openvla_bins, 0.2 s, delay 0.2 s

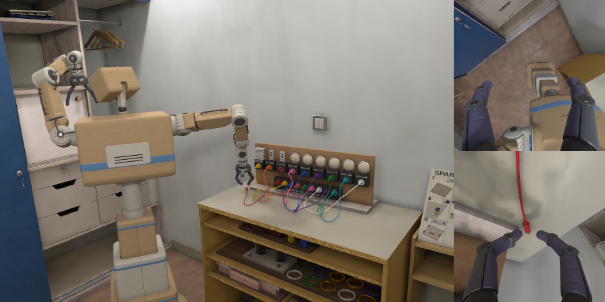R 108 193 2131, 11 81 57, -98 0 19, 24, tips 0 -20 146, 0 20 147. L -786 -266 1929, 0 93 37, 95 -12 28, 126, tips 0 75 146, 0 -74 147. Base. Camera 741, -5 -97 -23

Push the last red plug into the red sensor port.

130 136 131 127 127 128 49 128 128 128 128 128 128 128 128 128 128 128 128 255 128 128 128 128 128 128 128 128 128
